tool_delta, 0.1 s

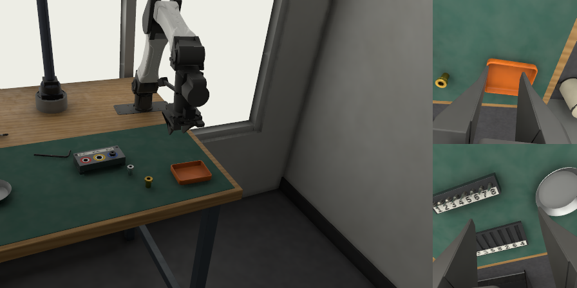R -555 634 822, 0 100 -1, 93 0 38, 75. L -24 642 1068, 4 100 -2, 92 -2 40, 38. Camera 752, 8 53 84, 99 -14 0

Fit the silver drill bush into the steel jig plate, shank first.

R500500500 L493469506501494509500
